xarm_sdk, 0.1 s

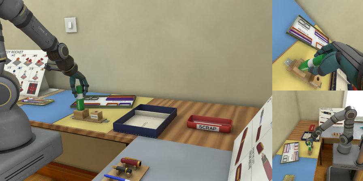R 431 24 853, 0 0 -100, 100 -7 0, 31, tips 12 18 105, 18 62 106, 3 61 105. Base. Camera -373 -631 1117, 87 42 -25, 42 -91 -4
arm.set_servo_cartesian([431.4, 23.9, 853.5, -179.8, 0.0, 86.0])
arm.set_gripper_position(325)
arm.move_thumb(12.4, 17.7, 104.6)
arm.move_index(18.2, 61.6, 105.6)
arm.move_middle(3.1, 60.8, 105.0)
base.move(0.0, 0.0, 0.0)

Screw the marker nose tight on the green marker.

arm.set_servo_cartesian([431.6, 22.2, 852.3, -179.8, 0.0, 101.0])
arm.move_thumb(12.2, 17.0, 104.6)
arm.move_index(18.2, 61.8, 105.6)
arm.move_middle(3.1, 60.4, 105.0)
base.move(0.1, 0.0, 0.0)
